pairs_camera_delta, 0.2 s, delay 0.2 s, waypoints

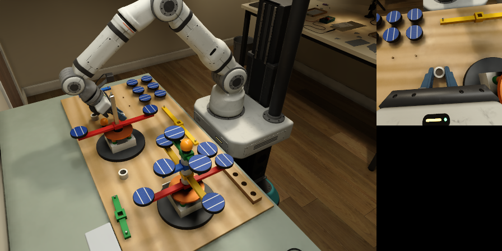R -248 -38 1053, 51 45 74, 50 54 -68, 27. Camera 1508, 0 -78 -63

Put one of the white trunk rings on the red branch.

position x=-1 y=-7 z=-6 rotation rx=-0.2 ry=-0.4 rz=+0.4 grip=-27
